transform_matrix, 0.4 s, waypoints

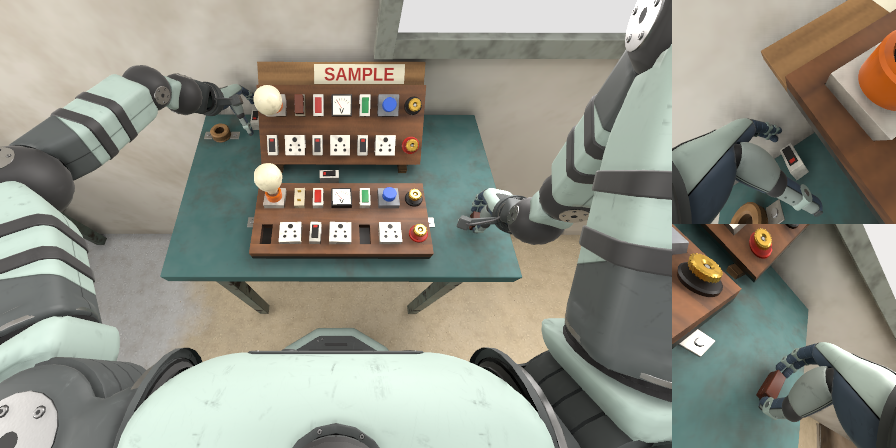R 408 -306 22, 0 -1 -100, 96 -26 0, 38, tips 13 14 104, 20 64 105, 5 65 105, -8 34 56. L 685 210 50, 7 -39 -92, -100 -1 -7, 81, tips 13 11 103, 18 -96 101, 3 -93 105, -8 -34 55. Base. Head 0 63. Camera 118 1 572, 45 0 -89, 0 -100 0
right matrix: 0.262 0.965 -0.003 0.408 0.965 -0.262 -0.007 -0.306 -0.007 -0.001 -1.000 0.022; gripper: 0.038; thumb: 0.013 0.014 0.104; index: 0.020 0.064 0.105; middle: 0.005 0.065 0.105; ring: -0.008 0.034 0.056
left matrix: -0.018 -0.997 0.071 0.685 -0.922 -0.011 -0.386 0.210 0.386 -0.072 -0.920 0.050; gripper: 0.081; thumb: 0.013 0.011 0.103; index: 0.018 -0.096 0.101; middle: 0.003 -0.093 0.105; ring: -0.008 -0.034 0.055
base: 0.000 0.000 0.000
head: -0.001 1.100

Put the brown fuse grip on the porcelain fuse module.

right matrix: 0.262 0.965 -0.002 0.408 0.965 -0.262 -0.006 -0.305 -0.007 -0.001 -1.000 0.020; gripper: 0.020; thumb: 0.014 0.026 0.103; index: 0.020 0.057 0.104; middle: 0.005 0.058 0.104; ring: -0.008 0.034 0.055
left matrix: -0.020 -0.997 0.073 0.685 -0.921 -0.010 -0.390 0.209 0.390 -0.075 -0.918 0.050; thumb: 0.013 0.010 0.104
head: -0.004 1.098
